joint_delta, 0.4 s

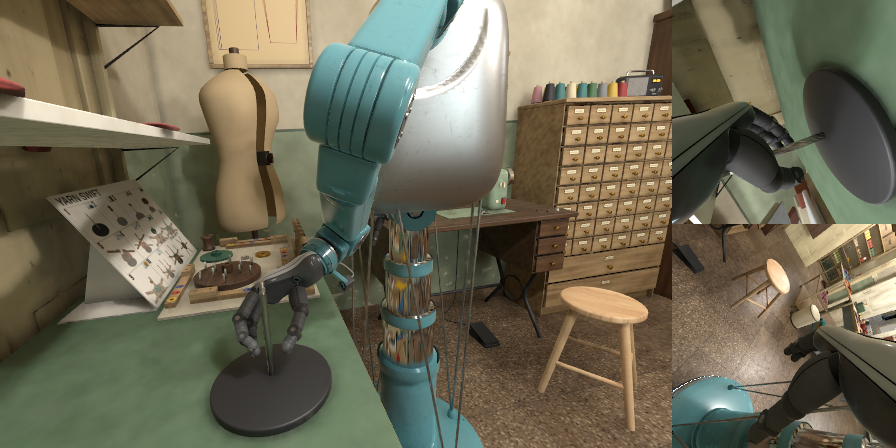R joints -41 30 -11 117 -141 97 12, 1 -254 0, 3 28 -96, -100 -4 -4, 96, tips 15 -12 123, 21 106 124, 4 106 125. L joints 40 51 -112 111 -18 -108 73, 282 401 76, 4 86 -51, -100 4 -2, 29, tips 15 -25 124, 24 -69 126, 7 -69 126. Torso joints 458. Base. Camera 185 778 329, 0 -97 -24, -100 1 -5

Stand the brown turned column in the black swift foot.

Rt500500500 L506482570537573529516528t500514500i500486500m500486500 B500500500
